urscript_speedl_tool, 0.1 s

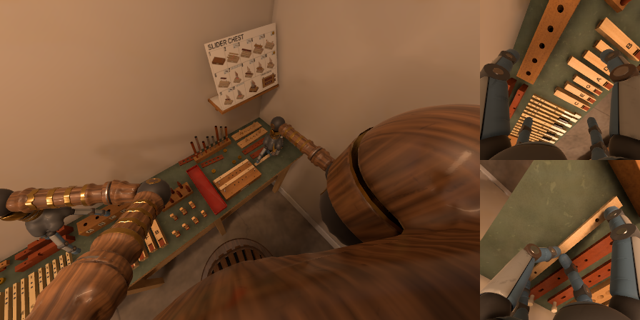R 215 924 673, 0 100 0, -62 0 79, 2, tips 0 -12 178, 116 0 177, 0 10 177, -117 0 176. L -703 736 151, 0 100 0, 91 0 42, 195, tips 0 110 179, 110 0 179, 0 -110 179, -110 0 179. Base. Head -25 56. Camera 1716, 0 83 55, 100 0 0

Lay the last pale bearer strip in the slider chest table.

speedl(in_tool([0.048, -0.024, -0.152, 0.01, 0.06, 0.04]), a=5) # right
rq_move(255) # right
set_thumb([0.000, 0.000, 0.000]) # right
set_index([0.000, 0.000, 0.000]) # right
set_middle([0.000, 0.000, 0.000]) # right
set_ring([0.000, 0.000, 0.000]) # right
speedl(in_tool([0.000, 0.000, 0.000, 0.00, 0.00, 0.00]), a=5) # left
rq_move(0) # left
set_thumb([0.000, 0.000, 0.000]) # left
set_index([0.000, 0.000, 0.000]) # left
set_middle([0.000, 0.000, 0.000]) # left
set_ring([0.000, 0.000, 0.000]) # left
set_base([0.000, 0.000, 0.00])
set_head([0.00, 0.00])
